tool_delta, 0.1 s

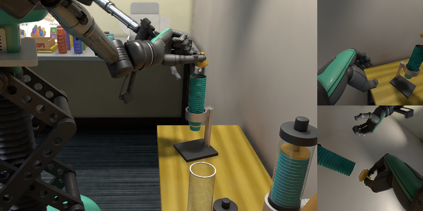R 104 178 729, 100 8 4, -3 -12 99, 0, tips 16 36 124, 16 56 125, 6 45 62, -10 43 56, -22 42 51. L 94 284 916, 22 72 -66, -96 28 -2, 41, tips 15 -19 124, 21 -75 125, 4 -75 125, -12 -76 122, -27 -78 109. Camera 456, 1 39 92, 100 -1 0

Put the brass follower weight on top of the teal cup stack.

R511502496497497496501t502519493i503481491m500499501r500500500l500500500 L500500500500500500499t500501500i500500500m500499500r500500500l500500500
